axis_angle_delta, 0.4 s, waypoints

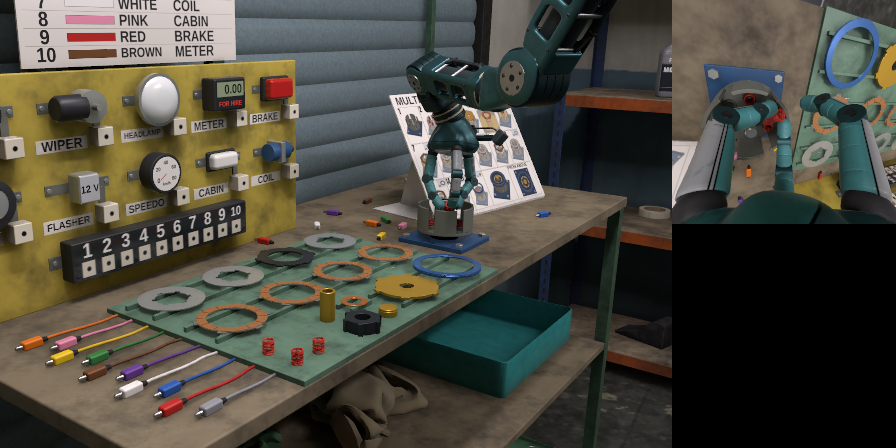R 432 -167 93, -14 28 -95, 39 90 21, 27, tips 0 -18 152, 26 15 153, -15 9 154. Base. Camera -205 1055 414, 57 -78 -26, -80 -60 1

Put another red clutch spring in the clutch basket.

position: 0.0 0.0 1.4; rotation: 0.25 -0.63 0.74 0.9; gripper: 2.3; thumb: 0.0 0.6 0.0; index: 0.0 -0.1 0.0; middle: 0.2 -0.1 0.0
base: 0.1 0.0 0.0
